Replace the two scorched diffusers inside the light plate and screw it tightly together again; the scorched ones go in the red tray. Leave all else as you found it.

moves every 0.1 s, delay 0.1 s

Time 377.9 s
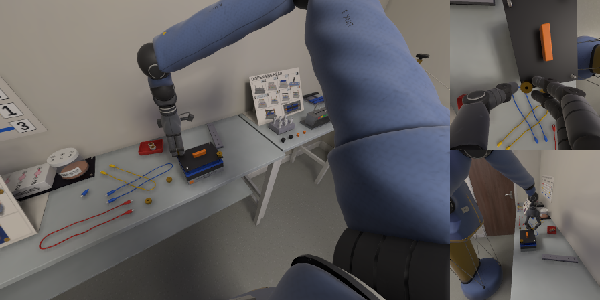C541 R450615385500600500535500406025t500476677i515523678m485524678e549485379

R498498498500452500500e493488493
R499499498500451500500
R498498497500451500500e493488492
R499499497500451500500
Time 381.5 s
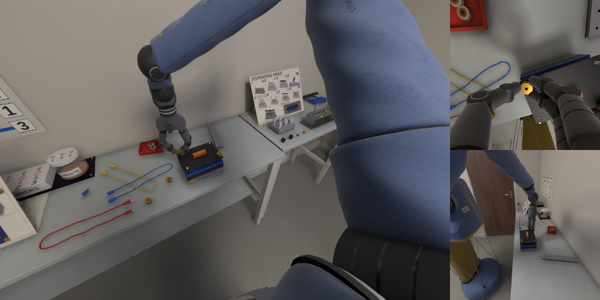C541 R449616385500600500600500502013t500481676i515516677m485518678e545477374

R500499499500549500500e505516510
R500499499500549500500
R500499499500548500500
R500499499500548500500e505515508
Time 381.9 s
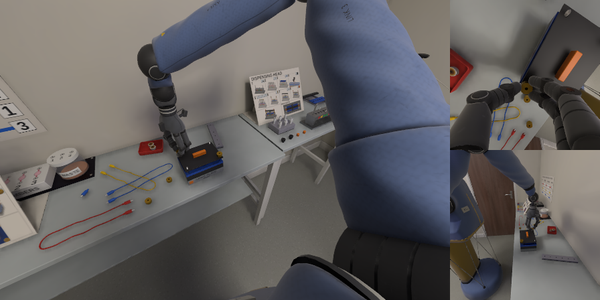C541 R450616385500600500575500433013t500482676i515516677m485518678e548483378

R500499499500549500500
R500499498500549500500
R500499498500548500500e504514507
R500499498500547499500
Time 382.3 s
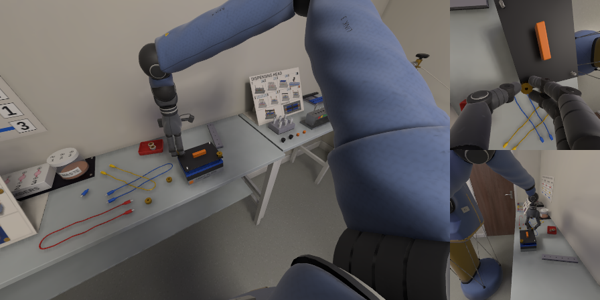C541 R450616385500600499509499400013t500481676i515516677m485518678e552489381

R500499498500546499500
R499499498501546500500e505513506
R500499498501546500500
R499499498500546500500e503511505
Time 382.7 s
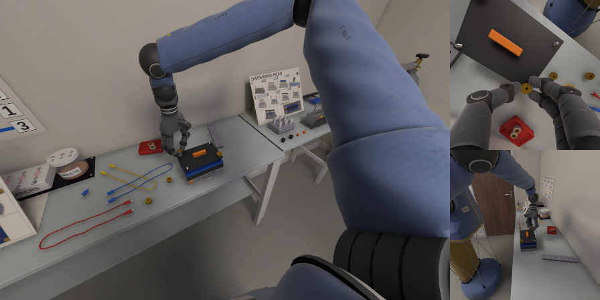C541 R451616385500600499441499419013t500482676i515516677m485518678e553494384

R499499498500547500500
R499499497500547500500
R499499498500546500500e503512505
R499499498500546500500
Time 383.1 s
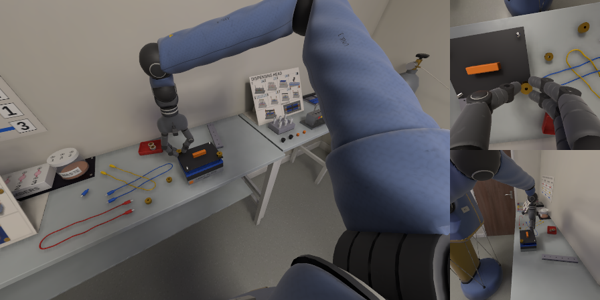C541 R451616385499600499402499478013t500481676i515516677m485518678e555500386

R499499497501547500500e501511504
R499499498500547500500
R498499498500546500500e501511504
R499499498500543500500t500507497i500496499m500493498
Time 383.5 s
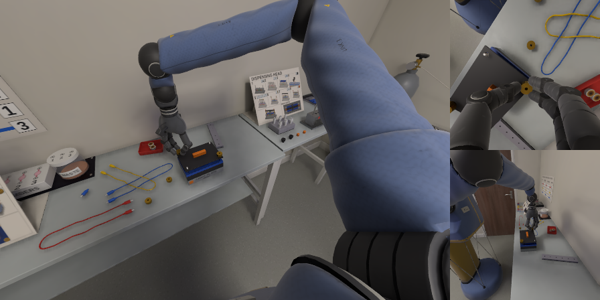C541 R451616384499600500412499548013t500481676i515516677m485518678e556504388

R499499498500526500500t500503499i500499499m500498499e500502501
R499499499500507500500t500499500i500501500m500501500e498491497
R499497498500498500500t500498500i500502500m500502500e497487495
R500496499500494500500t500497500i500504500m500503500e500490496
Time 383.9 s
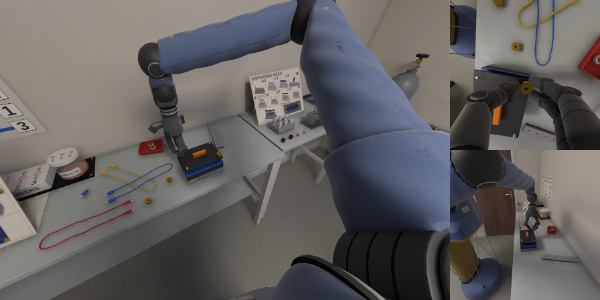C541 R450616384499600500438499579015t500480677i515516677m485518678e555503387

R500497499500479500500t500496500i500504500m500503500e500491496
R501498499500462500500m500503500
R500498500500454500500i500502500e499492497
R500498500500453500500i500502501
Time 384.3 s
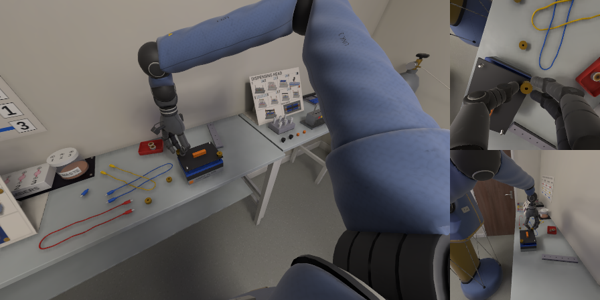C541 R451615384499600500416500555022t500476677i515520677m485522678e555498385

R500499500500454500500e498491496
R500499500500453500500
R499498500501453500500i500501500
R499499499500455500500
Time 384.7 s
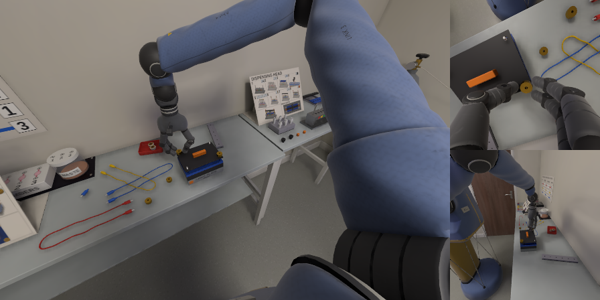C541 R451615385499600499401499485024t500476677i515522678m485523678e554493383

R499499500500457500500
R499498500500456500500
R499498499500455500500
R498498499500454500500
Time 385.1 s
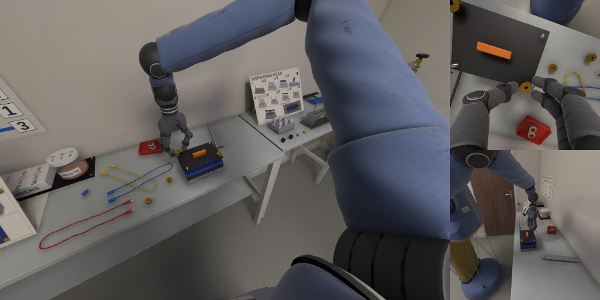C541 R451615385500600499433499426025t500476677i515523678m485523678e553491382

R499499499500453500500e494490495
R499499499500453500500
R498498499501454500500e493488493
R498499499501454500500
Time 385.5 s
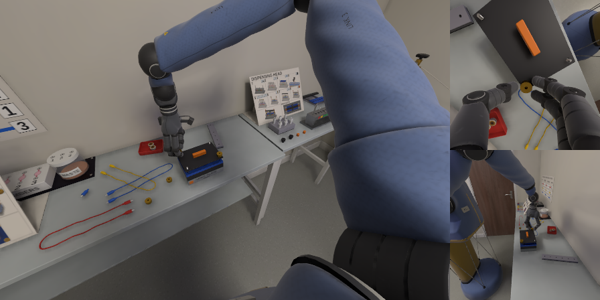C541 R450616385500600499499499400025t500476677i515523678m485523678e550486380

R499498499500453500500e493489493
R498498498500452500500
R499499498500451500500e493488493
R499498498500451500500
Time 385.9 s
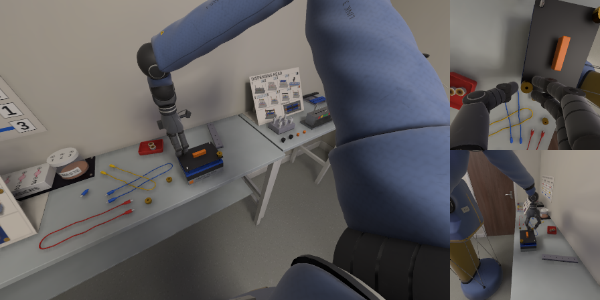C541 R450615385501600500566499425025t500476677i515523678m485523678e547480376

R498498497500452500500
R499499497500452500500e492488491
R499498498500451500500
R500498498500451500500
